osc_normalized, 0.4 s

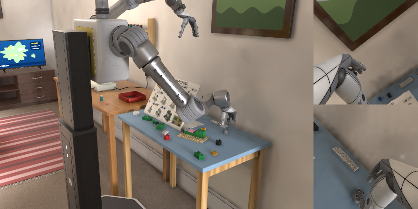R 701 -228 44, -1 1 -100, 97 23 0, 29, tips 15 19 122, 16 82 123, 7 47 80, -11 44 71. L 622 43 555, 0 0 -100, -100 0 0, 104, tips 9 10 133, 25 -112 135, 6 -113 135, -11 -113 131. Base. Camera -511 -1299 687, 53 79 -31, 83 -56 -1

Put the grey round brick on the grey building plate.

[-0.001, -0.003, -0.024, -0.004, -0.004, 0.001, 0.45, 0.000, 0.000, 0.000, 0.000, 0.000, 0.000, 0.000, 0.000, 0.000, 0.000, 0.000, 0.000, 0.000, 0.000, 0.000, 0.000, 0.000, 0.000, -1.00, 0.000, 0.000, 0.000, 0.000, 0.000, 0.000, 0.000, 0.000, 0.000, 0.000, 0.000, 0.000, 0.000, 0.000, 0.000]
